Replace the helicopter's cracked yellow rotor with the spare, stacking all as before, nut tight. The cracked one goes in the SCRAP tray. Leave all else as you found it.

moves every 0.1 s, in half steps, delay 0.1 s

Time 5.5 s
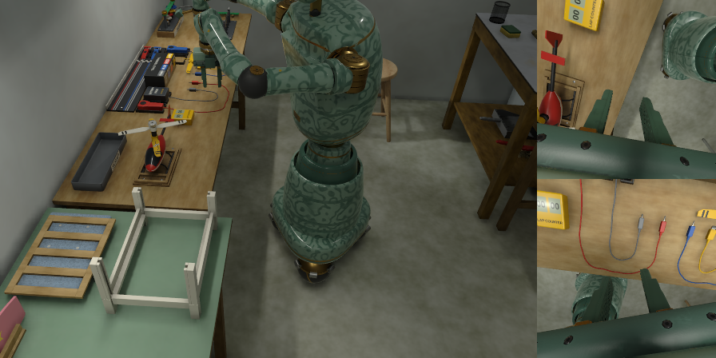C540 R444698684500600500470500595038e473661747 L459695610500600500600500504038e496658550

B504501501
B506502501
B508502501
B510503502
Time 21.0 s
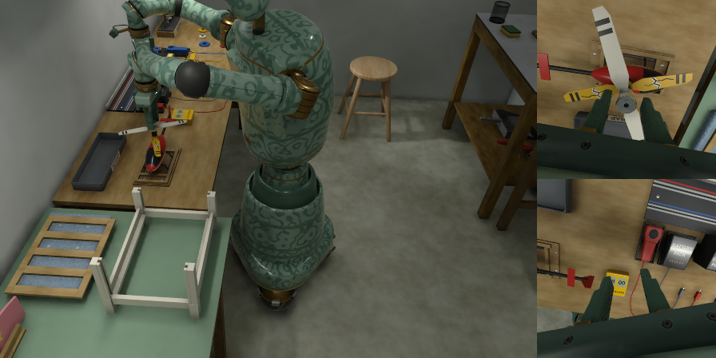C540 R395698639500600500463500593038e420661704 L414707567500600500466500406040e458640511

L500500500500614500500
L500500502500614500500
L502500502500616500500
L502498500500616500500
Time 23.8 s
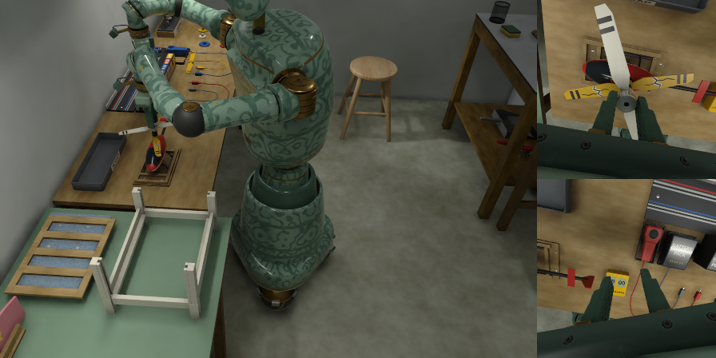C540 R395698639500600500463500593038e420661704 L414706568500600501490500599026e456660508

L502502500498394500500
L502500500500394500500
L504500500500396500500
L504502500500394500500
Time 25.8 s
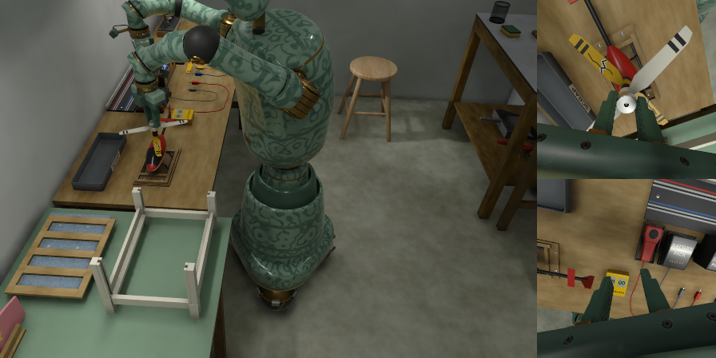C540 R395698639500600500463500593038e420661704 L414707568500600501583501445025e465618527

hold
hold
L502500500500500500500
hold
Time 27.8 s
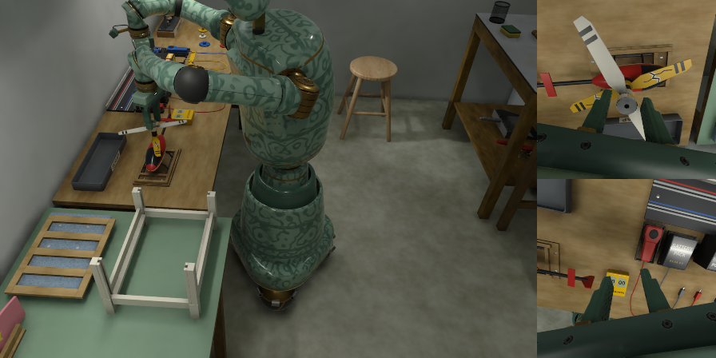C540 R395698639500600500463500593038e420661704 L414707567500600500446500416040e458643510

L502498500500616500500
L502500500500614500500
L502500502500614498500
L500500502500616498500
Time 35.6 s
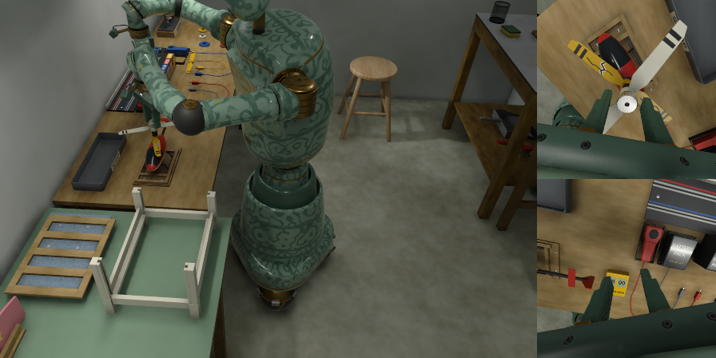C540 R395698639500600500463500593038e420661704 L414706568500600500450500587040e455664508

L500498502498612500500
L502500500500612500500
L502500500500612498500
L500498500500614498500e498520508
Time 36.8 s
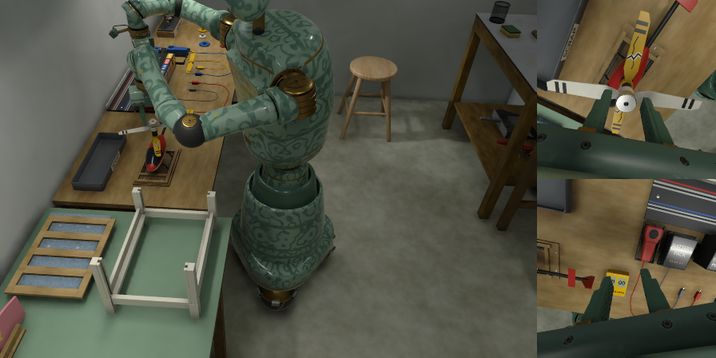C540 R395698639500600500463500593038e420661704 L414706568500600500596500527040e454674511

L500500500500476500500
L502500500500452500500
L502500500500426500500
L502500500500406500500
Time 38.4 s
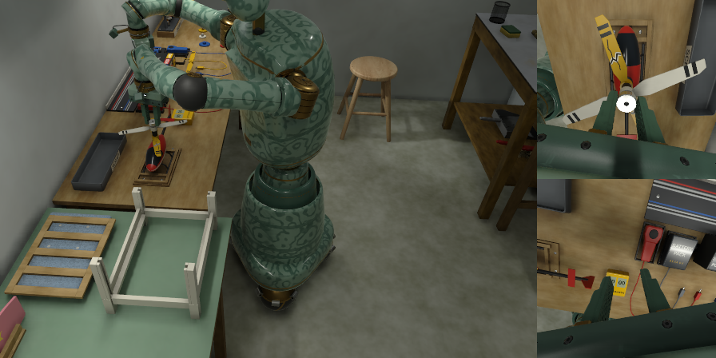C540 R395698639500600500463500593038e420661704 L414706568500600500400500509025e458641510

L504502502500396500500
L504502502498396500500
L504502500498398500500
L504502500500396500500
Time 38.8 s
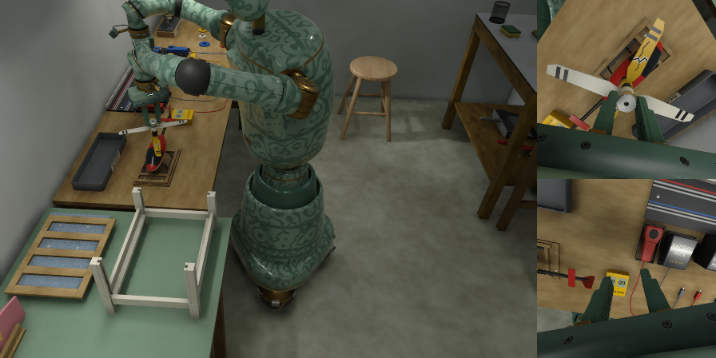C540 R395698639500600500463500593038e420661704 L414706568500600500424500435025e460632514

L502502500500396500500
L502500502498396500500
L504500500498396500500
L504500500498396500500
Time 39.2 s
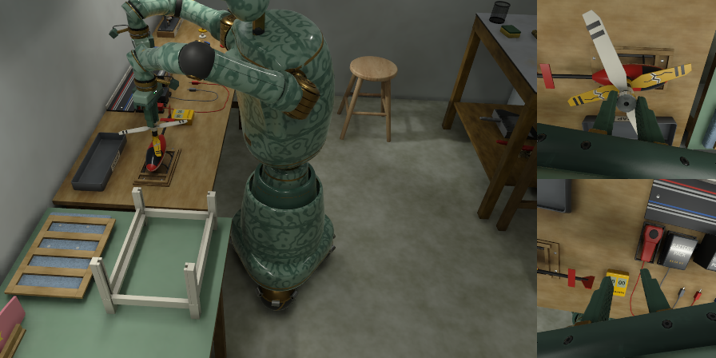C540 R395698639500600500463500593038e420661704 L414706568500600500495500400025e462625520

L504502500498396500500
L502502500498398500500
L502502500498396500500
L504502500498404500500
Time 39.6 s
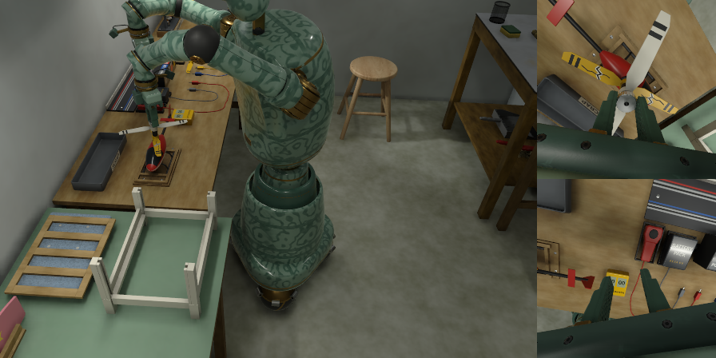C540 R395698639500600500463500593038e420661704 L414706568500600500568500427025e465618527

L504500500500442500500
L504502500500480500500
L502502500
hold
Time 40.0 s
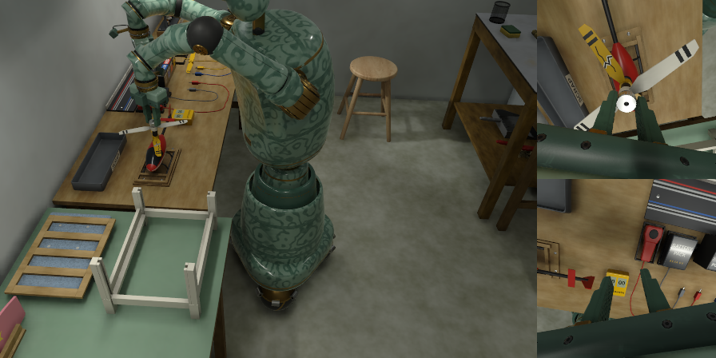C540 R395698639500600500463500593038e420661704 L414706568500600500586500448025e466616530

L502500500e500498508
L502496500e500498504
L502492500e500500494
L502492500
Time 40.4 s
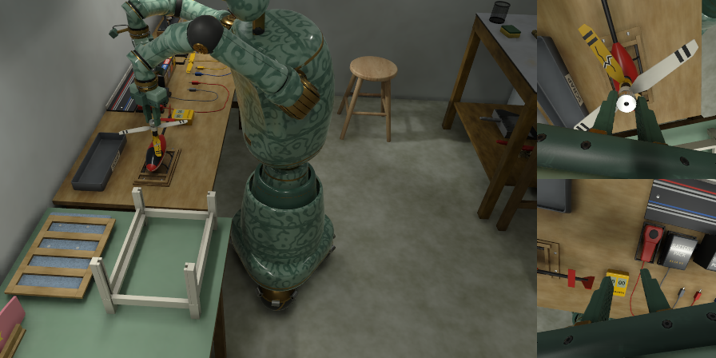C540 R395698639500600500463500593038e420661704 L414705568500600500585500448025e466615530

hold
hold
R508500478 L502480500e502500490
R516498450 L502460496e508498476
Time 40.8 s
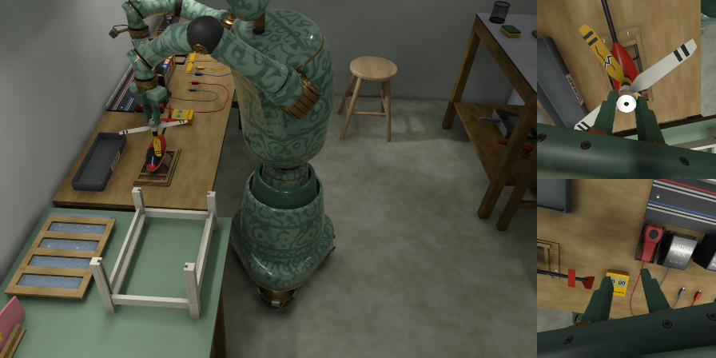C540 R396698637500600500463500593038e419660703 L414703568500600500585500448025e466615529

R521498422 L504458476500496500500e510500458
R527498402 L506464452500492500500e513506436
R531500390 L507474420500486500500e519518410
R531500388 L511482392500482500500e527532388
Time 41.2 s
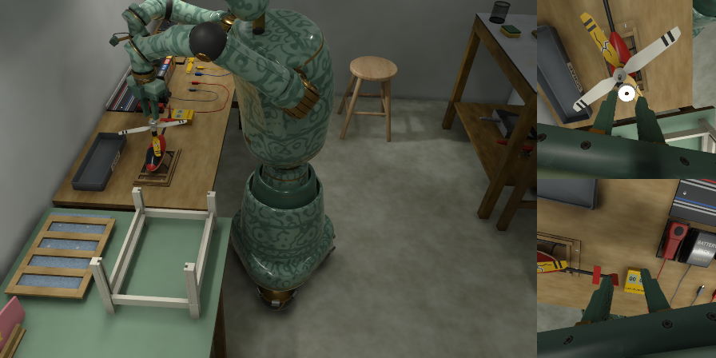C540 R401698617500600501463499593038e408658687 L415695557500600500588500453019e470617515

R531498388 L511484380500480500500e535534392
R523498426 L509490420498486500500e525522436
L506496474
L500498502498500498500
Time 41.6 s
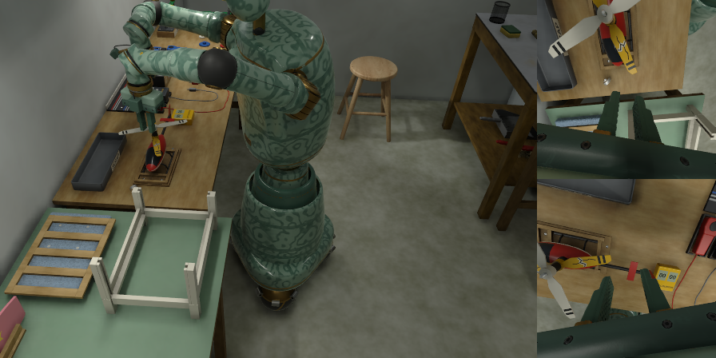C540 R405698601500600501463499593038e402656672 L417693540500600500592500462019e475622499

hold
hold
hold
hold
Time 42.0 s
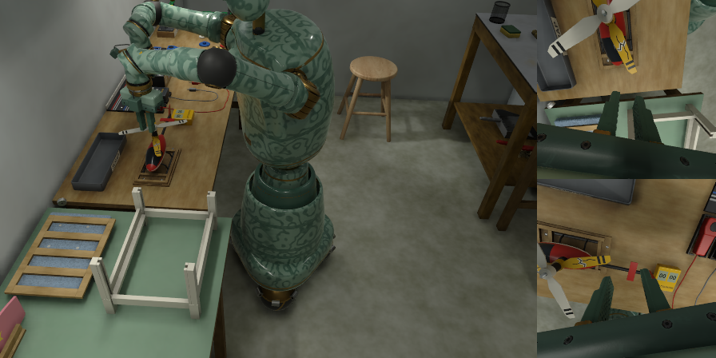C540 R405698601500600500463500593038e402656672 L417693540500600500592499462019e475622500

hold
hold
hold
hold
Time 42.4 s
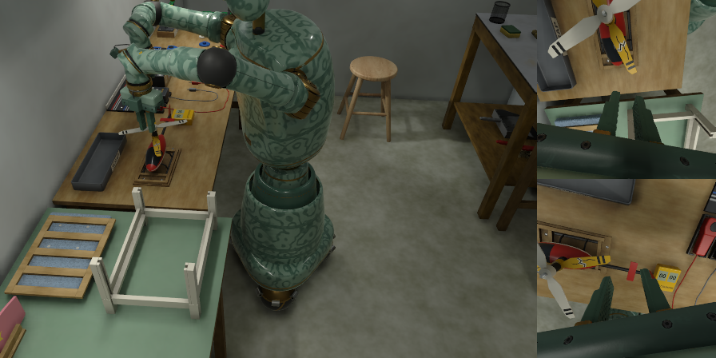C540 R405698602500600500463500593038e402656672 L417693540501600500592499462019e475622500

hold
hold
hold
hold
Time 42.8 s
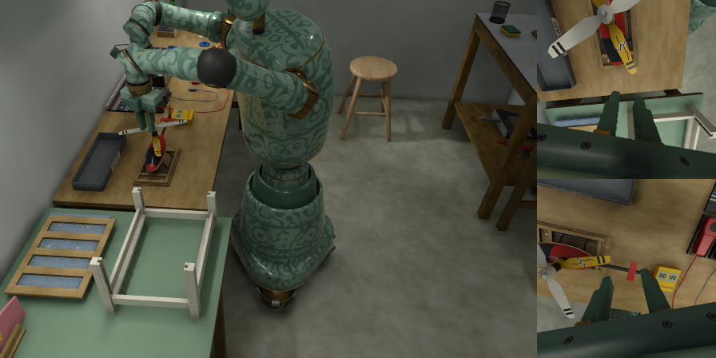C540 R405698602500600500463500593038e402656672 L417693540500600500592499462019e475622500

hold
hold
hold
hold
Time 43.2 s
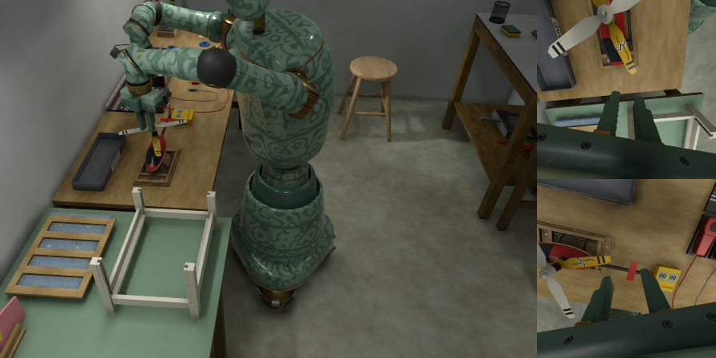C540 R405698602500600500463500593038e402656672 L417693540501600500592499462019e475622500

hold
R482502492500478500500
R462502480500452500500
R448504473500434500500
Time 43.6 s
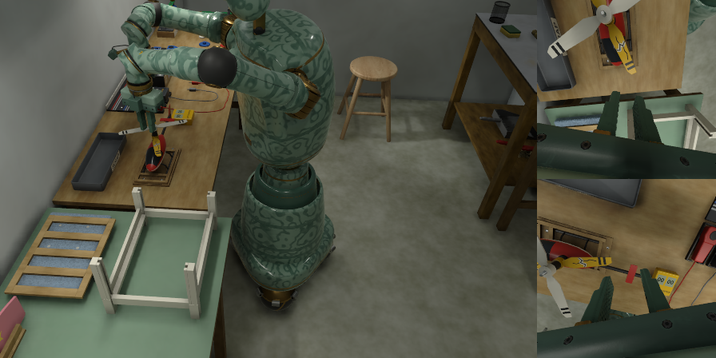C540 R401698600500600500447500585038e401658670 L417693540500600500592499462019e475622500

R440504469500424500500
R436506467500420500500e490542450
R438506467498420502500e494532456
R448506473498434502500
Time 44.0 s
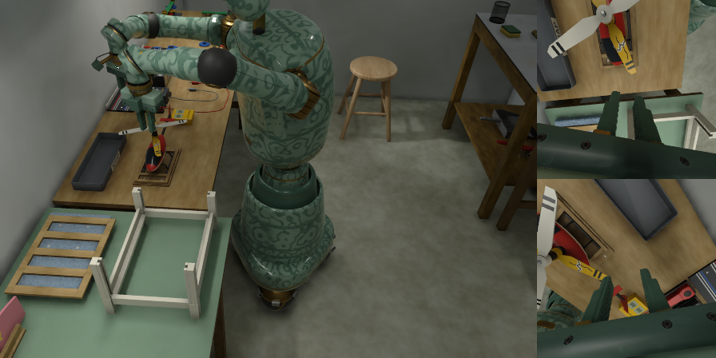C540 R387699592501600500409501540038e399665660 L417693540500600500592499462019e475622500

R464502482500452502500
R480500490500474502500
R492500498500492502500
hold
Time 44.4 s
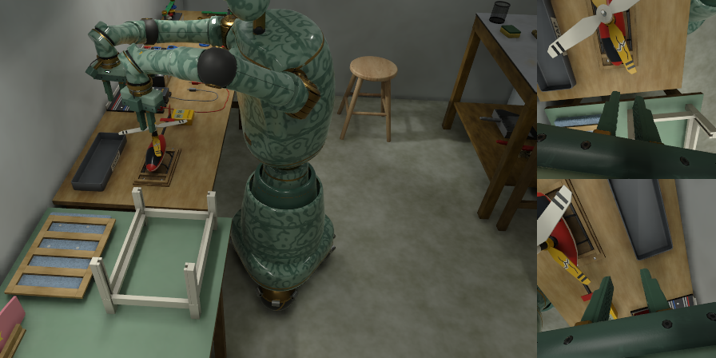C540 R382700590500600500402500518038e399667656 L417693540500600500592499462019e475622500

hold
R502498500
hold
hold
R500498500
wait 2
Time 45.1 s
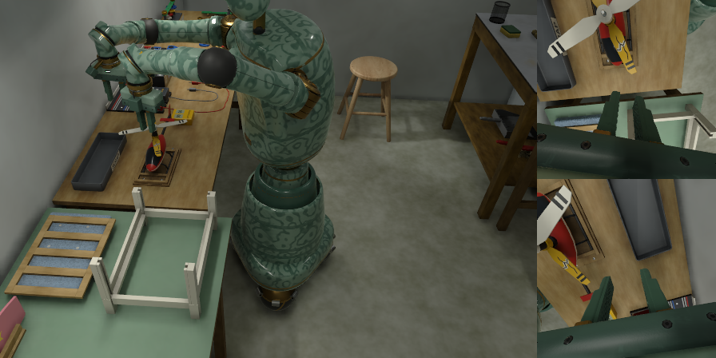C540 R382699590500600500402500519038e399667656 L417693540500600500592499462019e475622500

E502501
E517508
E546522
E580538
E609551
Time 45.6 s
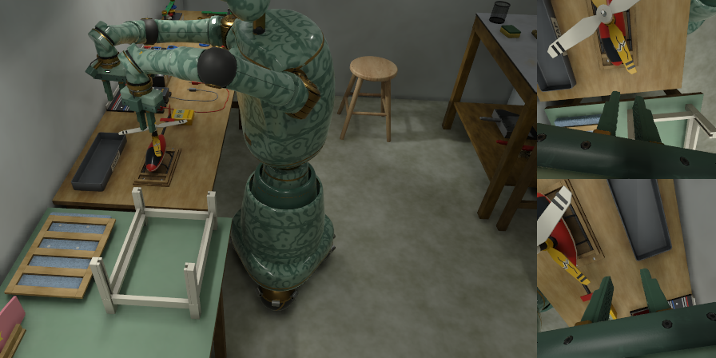C540 R382699590500600500402500519038e399667656 L417693540500600500592499462019e475622500

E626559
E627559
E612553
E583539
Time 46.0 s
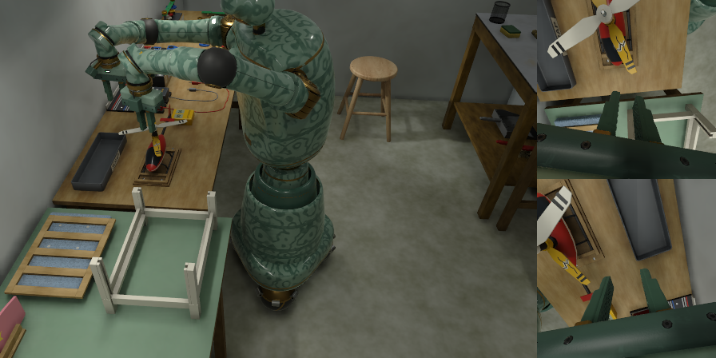C540 R382699590500600500402500519038e399667656 L417693540500600500592499462019e475622500

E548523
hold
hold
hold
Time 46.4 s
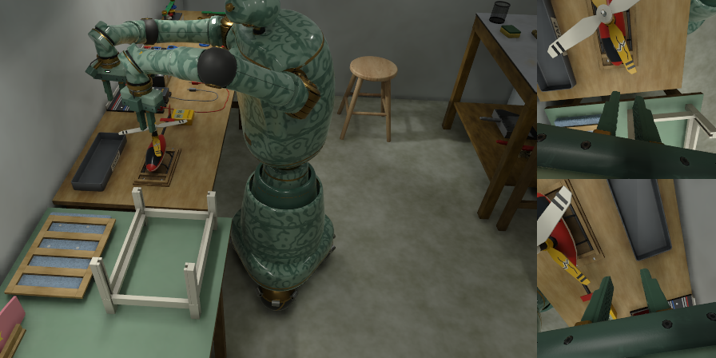C540 R382699590500600500402500519038e399667656 L417693540500600500592499462019e475622500

hold
hold
hold
L490492477500496500540
L481486450500490500540e506520474
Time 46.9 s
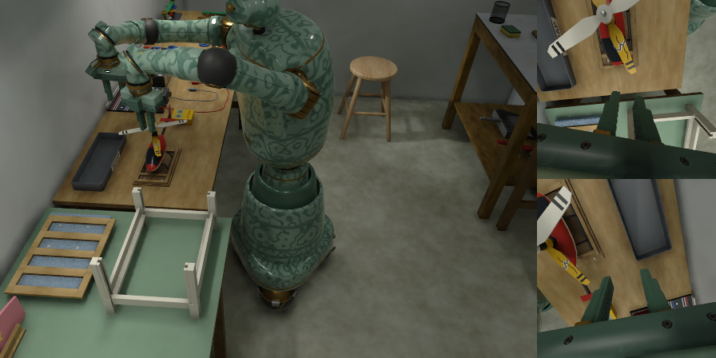C540 R382699590500600500402500519038e399667656 L416692538500600500593499463037e475622499

L475482431500486500540e507526468
L471480417500484500530
R501498502 L468476414500484500500e504518480
L468476414498484501500e497526481
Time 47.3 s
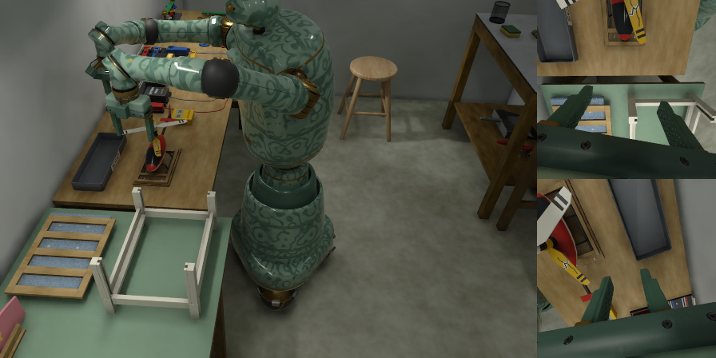C540 R382699590500600500402500519038e399667656 L409688521501600500597500474090e476627493

L465476414498484501500e495524488
L468478417498486501500e491526492
L475482431498488501500e487520498
L481486450500490500500e490514503
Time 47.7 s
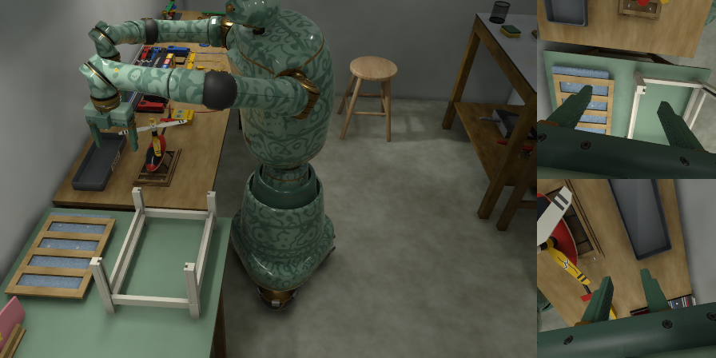C540 R382699589500600500402500519038e399667656 L403683503500600500599500485090e475632491

L490492477
L496496495
hold
hold
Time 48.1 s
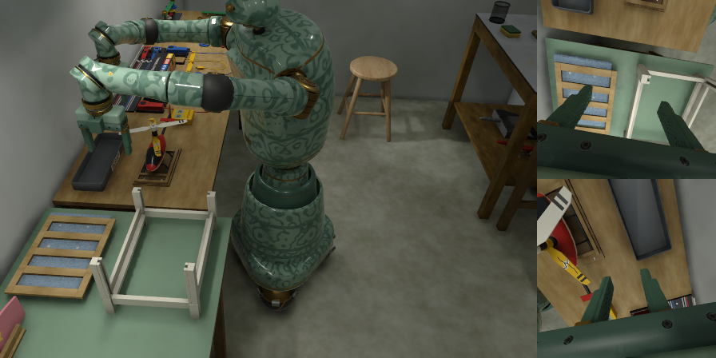C540 R382699590500600500402500519038e399667656 L401682499500600501599500487090e473633492

hold
hold
L498500501
hold
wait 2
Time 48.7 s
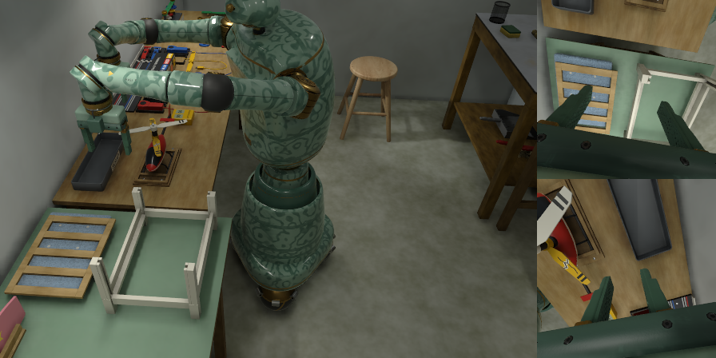C540 R382699589500600500402500519038e399667656 L401682500500600500599500487090e473633492

L523500496498512501520
L549500487500526500500
L575500477500538500500
L594500472500550500500
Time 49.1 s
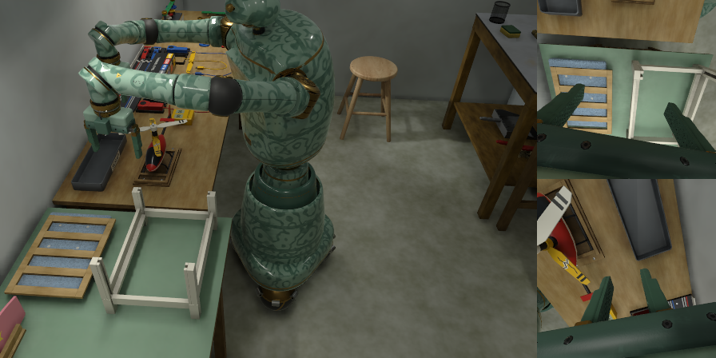C540 R382699589500600500402500519038e399667656 L411682496500600500595500469110e483633484

L606500470502556499500
L612500467500558497500
L612502467500560497500
L612502467500560497500
